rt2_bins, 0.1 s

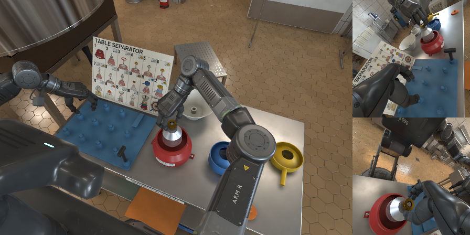R 469 -4 193, 0 1 -100, -87 50 1, 37, tips 15 21 124, 24 73 126, 6 73 126, -10 40 66, -21 39 60. L 398 332 194, 1 0 -100, -71 70 0, 42, tips 15 -18 125, 23 -75 126, 6 -75 125, -10 -40 66, -22 -39 59. Base. Camera 62 -188 810, 56 23 -79, 39 -92 1

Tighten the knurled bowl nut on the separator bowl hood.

0 128 128 128 128 128 125 181 128 130 128 128 126 128 128 126 128 128 128 128 128 128 128 128 128 128 128 128 128 143 128 128 128 128 128 128 128 128 128 128 128 128 128 128 128 128 128 128
